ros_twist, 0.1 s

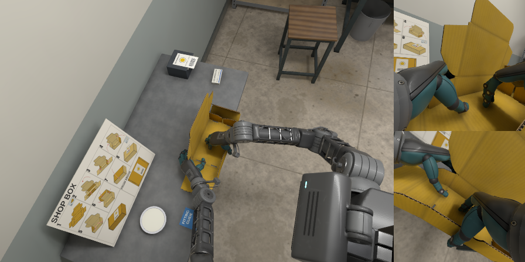R 496 -321 822, -9 1 -100, 100 -3 -9, 81, tips 15 -1 125, 20 93 128, 4 98 125, -13 96 122. L 584 -256 837, 8 -81 -59, -91 18 -37, 59, tips 14 -10 125, 21 -83 125, 4 -86 125, -12 -89 122. Base. Camera 347 133 1973, 22 -40 -89, -94 -34 -8

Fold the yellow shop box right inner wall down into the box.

right_twist: {linear: {x: 0.000, y: 0.000, z: 0.000}, angular: {x: 0.00, y: 0.00, z: 0.00}}
right_gripper: {position: 0.079}
right_thumb: {thumb_x: 0.000, thumb_y: 0.000, thumb_z: 0.000}
right_index: {index_x: 0.000, index_y: 0.000, index_z: 0.000}
right_middle: {middle_x: 0.000, middle_y: 0.000, middle_z: 0.000}
right_ring: {ring_x: 0.000, ring_y: 0.000, ring_z: 0.000}
left_twist: {linear: {x: -0.057, y: 0.014, z: -0.015}, angular: {x: 0.10, y: -0.02, z: 0.11}}
left_gripper: {position: 0.068}
left_thumb: {thumb_x: -0.005, thumb_y: 0.105, thumb_z: -0.001}
left_index: {index_x: 0.003, index_y: -0.072, index_z: 0.000}
left_middle: {middle_x: 0.000, middle_y: -0.031, middle_z: 0.000}
left_ring: {ring_x: 0.000, ring_y: 0.000, ring_z: 0.000}
cmd_vel: {linear: {x: 0.000, y: 0.000}, angular: {z: 0.00}}
